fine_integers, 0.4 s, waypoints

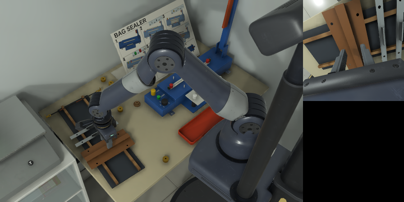R 459 292 68, 1 0 -100, 98 -21 1, 36. Base. Camera -176 714 1185, 44 -47 -76, -73 -68 0
45910,29221,6812,24375,19761,61,3649,0,0,0

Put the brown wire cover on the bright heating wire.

45800,29190,3312,24287,19864,46,3649,-1,3,0
